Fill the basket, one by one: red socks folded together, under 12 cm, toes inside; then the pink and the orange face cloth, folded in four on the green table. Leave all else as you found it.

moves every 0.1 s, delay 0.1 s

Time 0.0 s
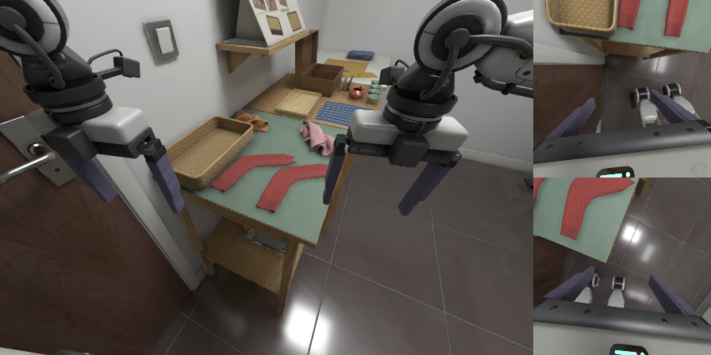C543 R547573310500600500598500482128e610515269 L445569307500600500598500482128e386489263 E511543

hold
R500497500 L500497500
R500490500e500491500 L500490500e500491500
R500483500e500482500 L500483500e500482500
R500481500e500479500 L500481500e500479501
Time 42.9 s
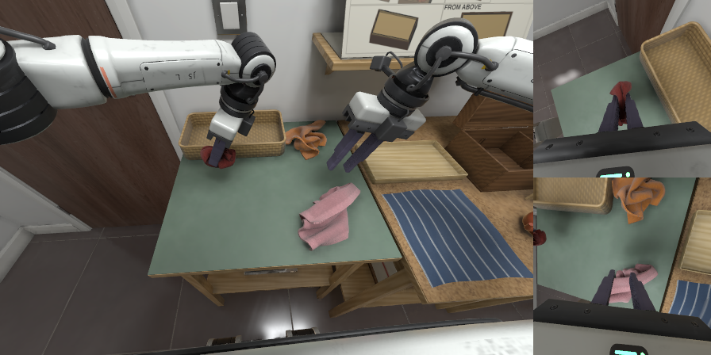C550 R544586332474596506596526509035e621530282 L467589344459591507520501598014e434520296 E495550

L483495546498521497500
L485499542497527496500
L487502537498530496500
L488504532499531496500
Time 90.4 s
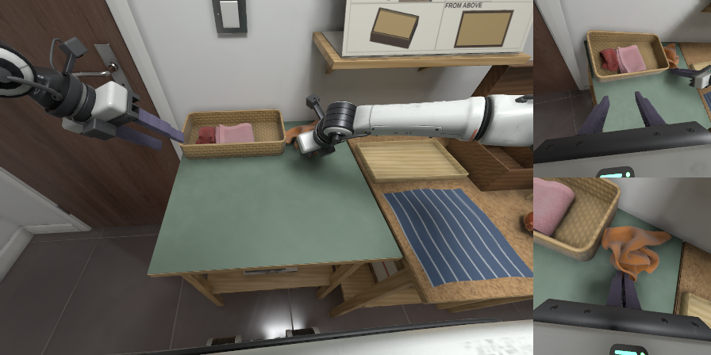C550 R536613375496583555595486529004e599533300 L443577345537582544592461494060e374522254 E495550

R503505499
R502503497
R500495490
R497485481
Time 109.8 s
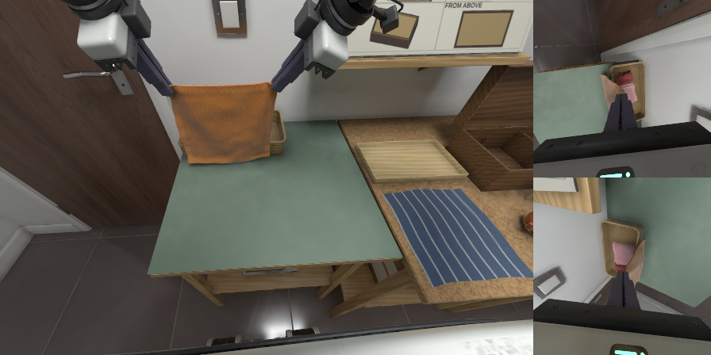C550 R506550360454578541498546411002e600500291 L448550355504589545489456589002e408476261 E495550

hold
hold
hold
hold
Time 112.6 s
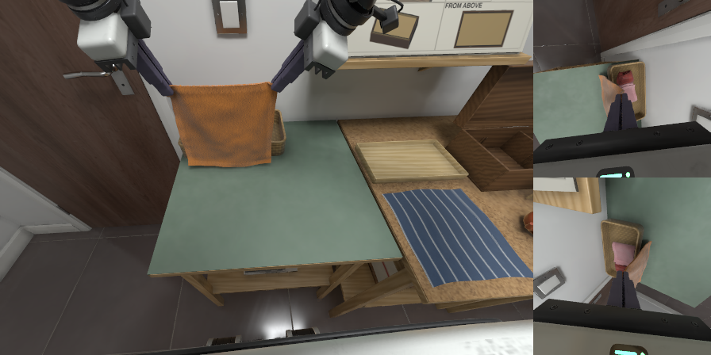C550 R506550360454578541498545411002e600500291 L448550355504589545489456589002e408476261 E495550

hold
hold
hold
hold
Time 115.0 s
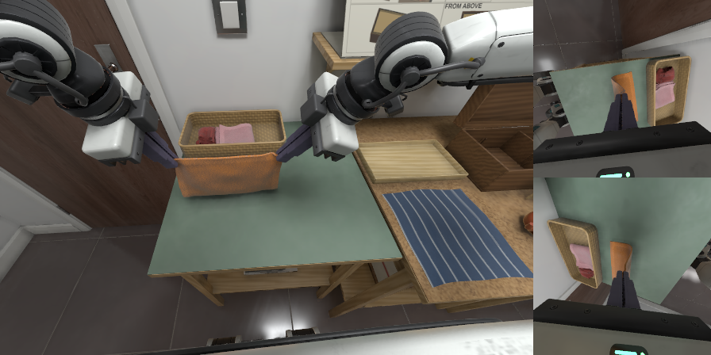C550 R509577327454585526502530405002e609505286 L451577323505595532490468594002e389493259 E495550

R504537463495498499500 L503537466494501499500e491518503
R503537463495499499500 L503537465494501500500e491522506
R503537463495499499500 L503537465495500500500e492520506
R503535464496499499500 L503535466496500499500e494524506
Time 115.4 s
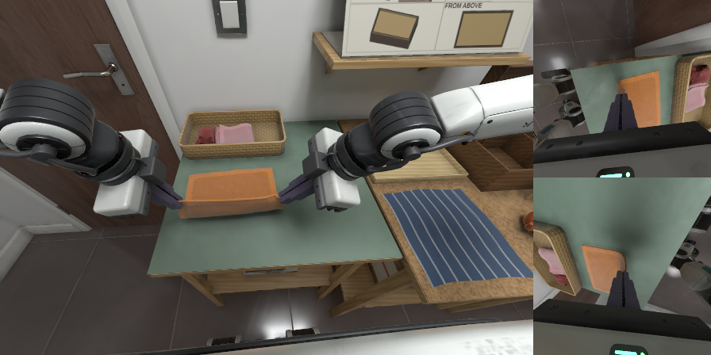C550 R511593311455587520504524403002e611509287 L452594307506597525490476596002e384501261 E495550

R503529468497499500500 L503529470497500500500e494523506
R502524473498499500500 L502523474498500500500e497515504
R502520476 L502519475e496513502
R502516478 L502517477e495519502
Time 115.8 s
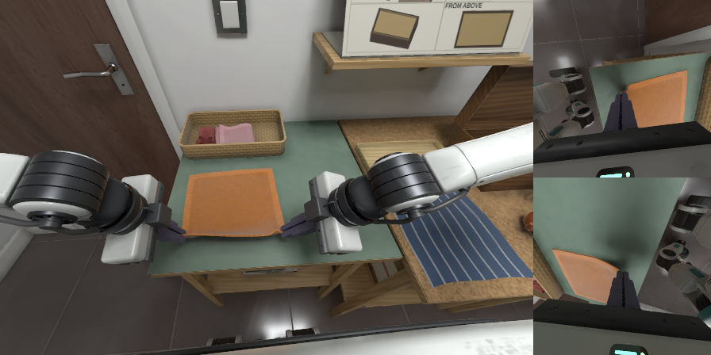C550 R512605299455588516505520402002e612516289 L453605296506597522490479597002e382510263 E495550

R501509486 L501510487e495515501
L501503496499500500500
hold
hold
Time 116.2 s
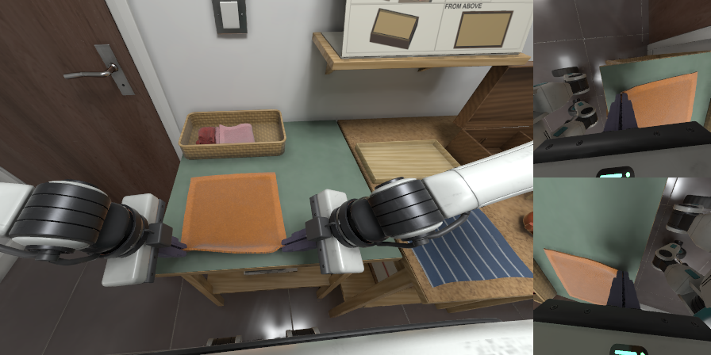C550 R512609293455588516505520402002e611521290 L454609290506597522489479597002e381516264 E495550

hold
R499488509 L498487508
R498474519 L497473518
R497467529 L497465526
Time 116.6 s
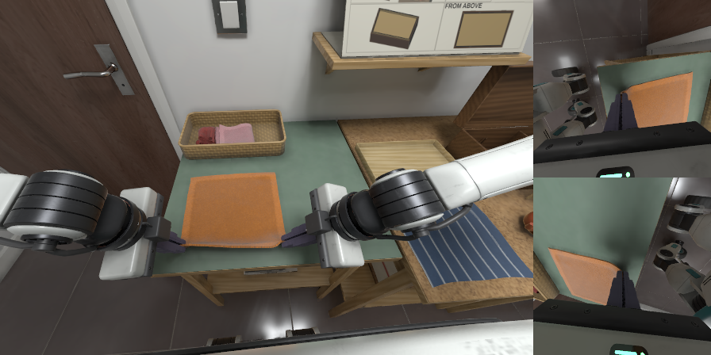C550 R512605296455588516505520402002e612519290 L453605292506597522490479597002e380515263 E495550

R496465537 L496464534
R494469543e494482498 L495470540e505487501
R493479547e490490505 L494480544e508491506
R493497550e486502512 L494497546e510499513
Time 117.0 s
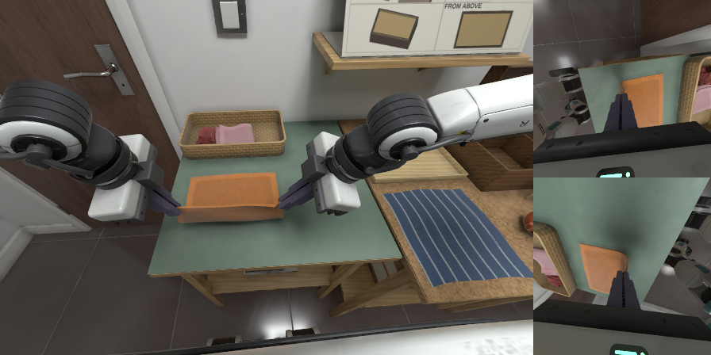C550 R510591313455588516505520402002e611509287 L452591308507598521490480597002e381508261 E495550

R494514550e484512517 L494514546e511507518
R494527547e482518519 L494527543e510513520
R495532542 L494533538e511516520
R496530534 L495531531
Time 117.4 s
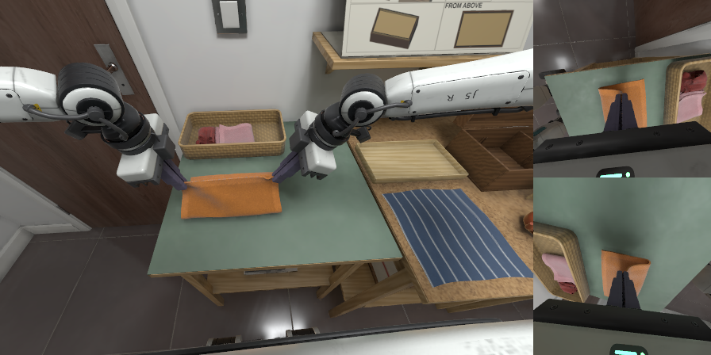C550 R507598334455588515505519402002e603513294 L449598327507598520489480597002e386511268 E495550

R497526527 L497526526
R498522521 L498522521
R499518517501501500515 L498518517501500500515
R500510510 L499510510
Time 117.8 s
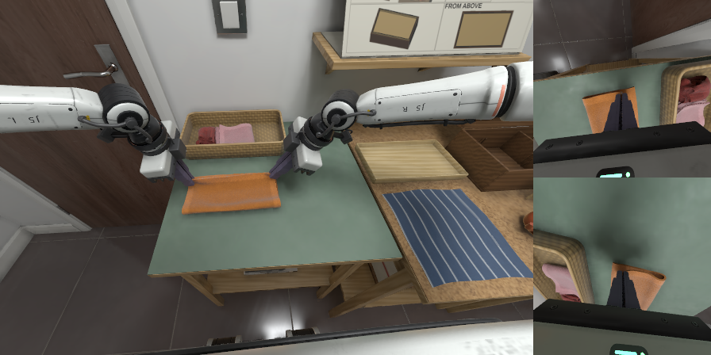C550 R505609346455588516505520402002e597521300 L447609338507598521489480597002e391517275 E495550

R500503503500500500533 L500502503500500500532
R500498499 L500498500
R501496499 L499496499
R505488500 L495488499
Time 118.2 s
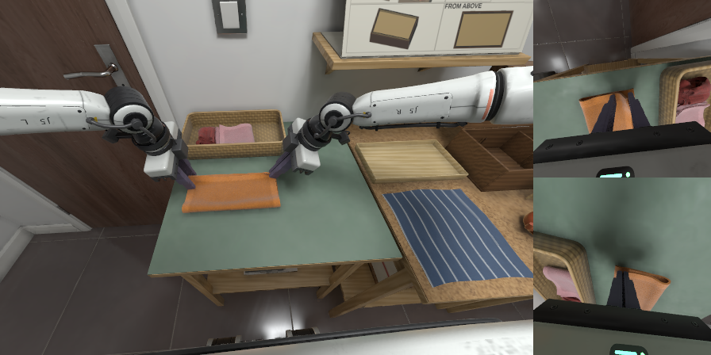C550 R505610347455588516504520402002e596523301 L447610340507598521490480597034e392518277 E495550

R509479500501497499500 L490478498500500499500
R510478496506483494500 L483473492500501495500
R509483492510469489500 L477474485500501491500
R507490491511462488500 L474480482500501488500
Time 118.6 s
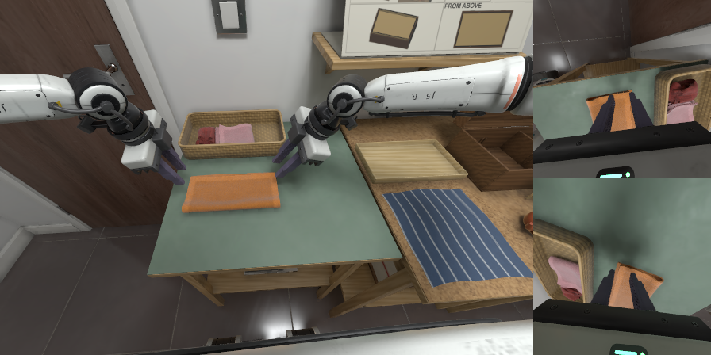C550 R509602346458589514523526406035e598520299 L441600337512597522489480597034e386516271 E495550

R506496490511459488500e491496504 L476486482500501487500
R505499490511457488500e491497504 L477488482500501488500
R504499490510456489500e491498504 L478488481500502488500
R505499489508456490503e489498505 L478488481500502488500
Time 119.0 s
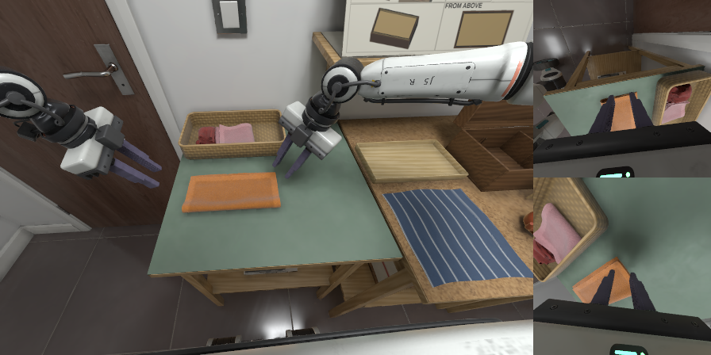C550 R511600342467594507572530437035e596519300 L432594330528593522487481597034e373520253 E495550

R504499490507457491500 L478488482500501488500
R504499492505464493500 L481490486500501490500
R503500494503473495500 L486493489499501492500
R502500497501485498500 L493496494
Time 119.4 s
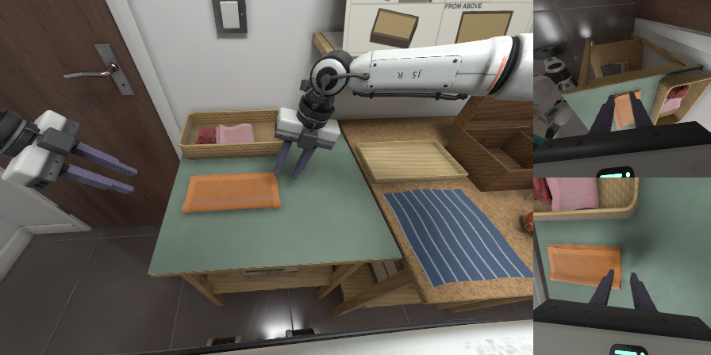C550 R514599338478598499598522500038e592519301 L422589322546586522486483597034e367526237 E495550

R501500499500495499500 L498499498500500499500
hold
R500500500500500500500 L500501500
hold
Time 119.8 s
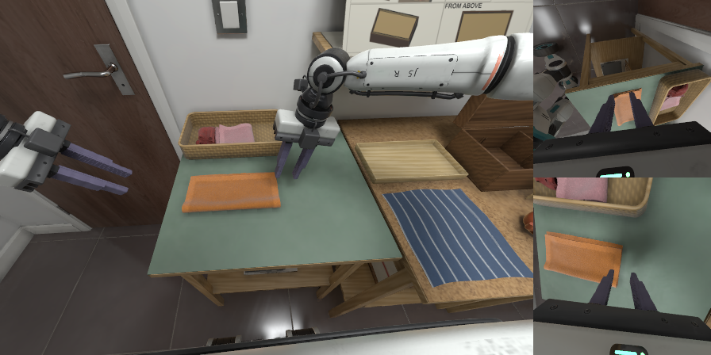C550 R514599337480598498597520509038e591519302 L421588321548585522486483598034e366527234 E495550

hold
hold
R491511500501501497505
R483522499501502493508
R482527499501501493500
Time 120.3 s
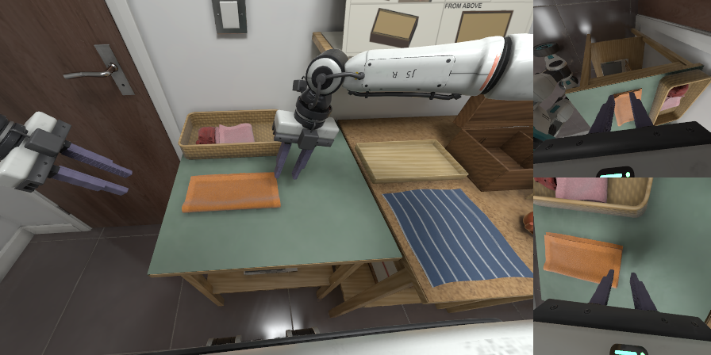C550 R512601337481598498598519509038e589519303 L421588321548585522486483598034e366527235 E495550

R486527500501501495500
R493525500
R497521500500500500488
R498512500500500502500e498503501
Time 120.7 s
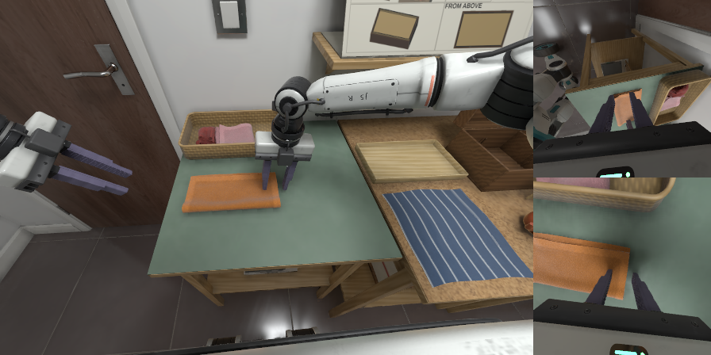C550 R506613337489599499599511507046e578524307 L421588321548585522486483598034e366527235 E495550

R496507500500500504477e502503500
R492506499500500506500 L499501501
R495506499500500505490
R492507499499500505490
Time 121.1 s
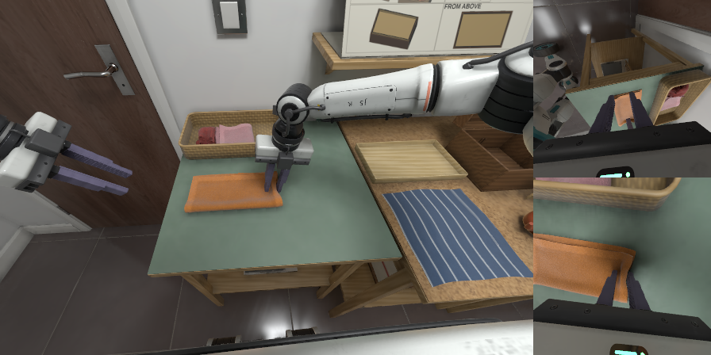C550 R505615337485599500599515507024e580524307 L421588321548585522486483598034e366527235 E495550

R494506499499500505493
R492506499499500506493
R490507498499500506493
hold
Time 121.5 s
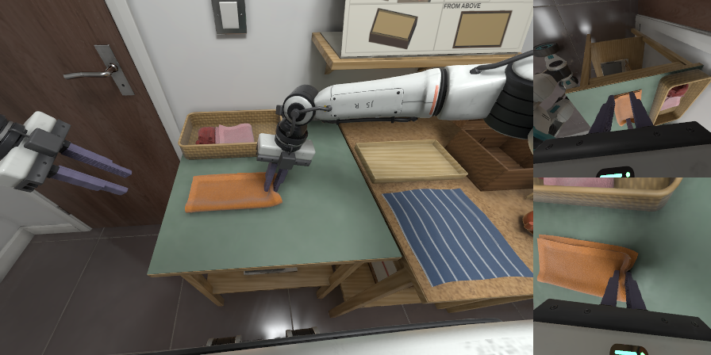C550 R503614337478598499597522507015e582526306 L420588321548585522486483598034e366527235 E495550

hold
R496507499500500502495
R496507499500500502495
R496507499500500502495 L500501501
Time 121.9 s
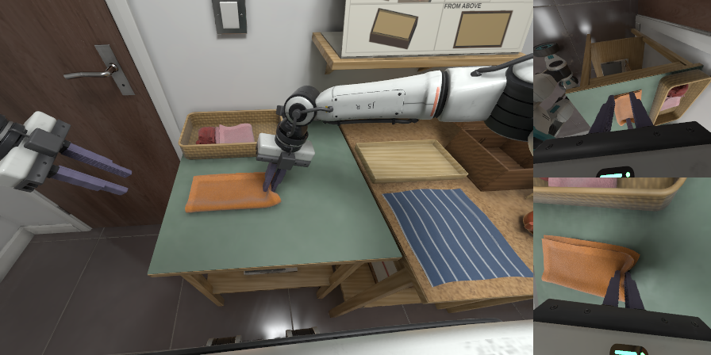C550 R502614337475597499597525507011e583527306 L420588321548585522486483598034e366527235 E495550

hold
hold
R498507499500500500495
R498507499500500500495
R498507499500500500495
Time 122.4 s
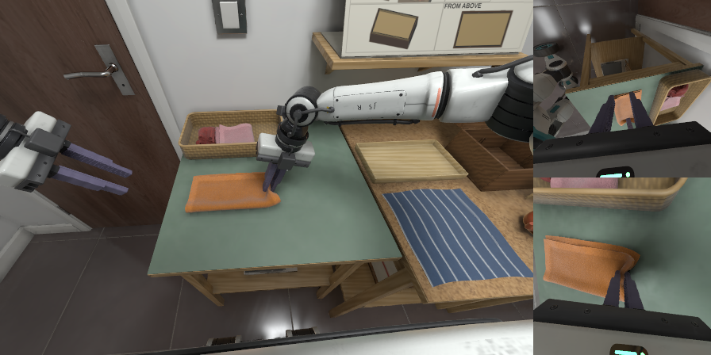C550 R502614337474597499596526507009e583527306 L421588321548585522486483598034e366527235 E495550

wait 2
R493493499
R486479498
R479466498
R472459498
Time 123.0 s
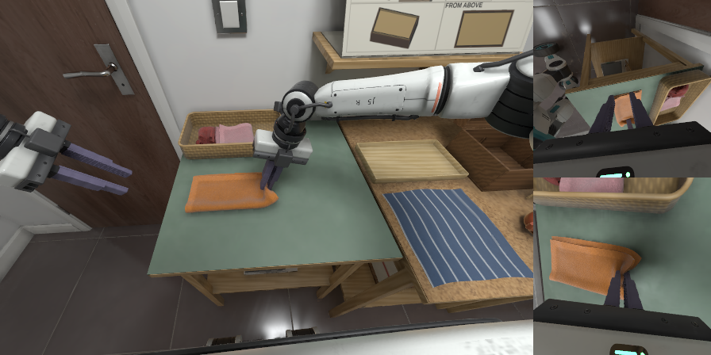C550 R499610336474597499596526506008e582525306 L421588321548585522486483598034e366527234 E495550

R465463498
R458470497500499500500e463484503
R453483497500498499500
R452498497501496497500
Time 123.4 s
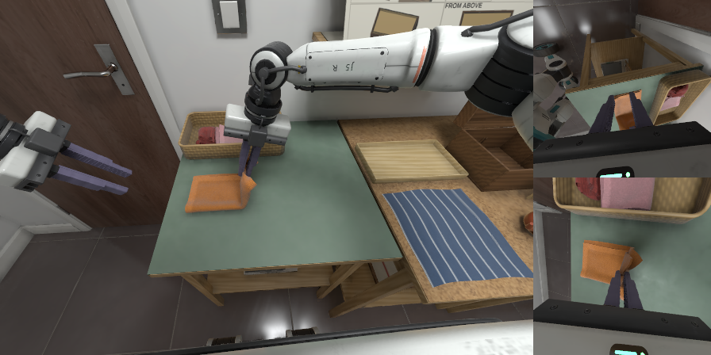C550 R484594335474597498596526507008e569518307 L421588321548585522486483598034e366527235 E495550

R454515497502495496500
R459526498503494495500
R469528498502495496500
R476525499
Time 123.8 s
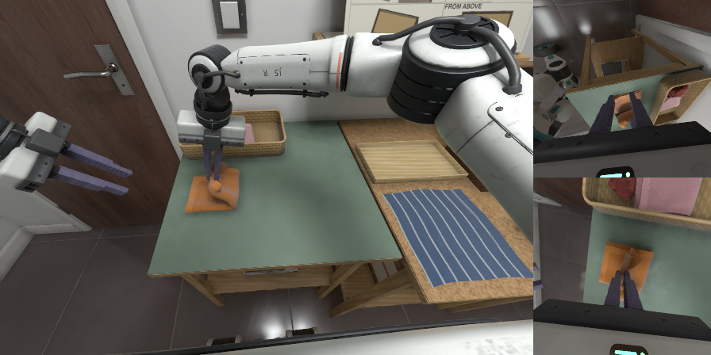C550 R464599334481598498597519515008e545522306 L421588321548585522486483598034e366527235 E495550

R482522500501499500500
R485518500501499500510
R491510500
R498502500501500500527
